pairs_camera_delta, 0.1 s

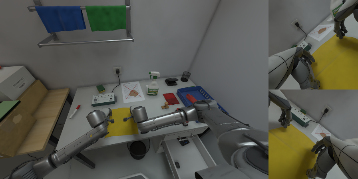R -7 214 766, 0 73 68, -20 -67 71, 61, tips 12 13 134, 25 89 135, 7 92 136, -11 91 132. L -193 227 750, 0 72 69, 0 69 -72, 63, tips 12 -11 134, 25 -90 135, 7 -91 135, -11 -91 131. Base. Head -11 43. Camera 1456, 0 -73 -68

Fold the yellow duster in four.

R: position x=+0 y=+5 z=+6 grip=+2 thumb thumb_x=+0 thumb_y=-2 thumb_z=+0 index index_x=+0 index_y=+1 index_z=+0 middle middle_x=+0 middle_y=+0 middle_z=+0 ring ring_x=+0 ring_y=+0 ring_z=+0 | L: position x=+0 y=+5 z=+5 grip=+1 thumb thumb_x=+0 thumb_y=+0 thumb_z=+0 index index_x=+0 index_y=+0 index_z=+0 middle middle_x=+0 middle_y=+0 middle_z=+0 ring ring_x=+0 ring_y=+0 ring_z=+0 | base forward=+0 left=+0 turn_left=+0.0
